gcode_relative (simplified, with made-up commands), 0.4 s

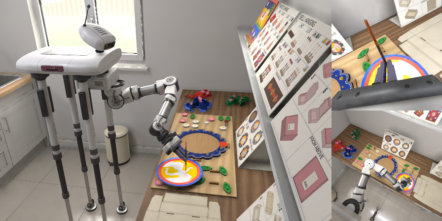R 724 -329 133, 75 -30 -58, -37 -93 0, 5. Base. Camera 860 -1566 1005, -17 89 -43, 98 18 -2

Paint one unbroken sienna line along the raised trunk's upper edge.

G91 G1 X0.0 Y0.0 Z0.0 A0.0 B0.0 C0.0 S0.0
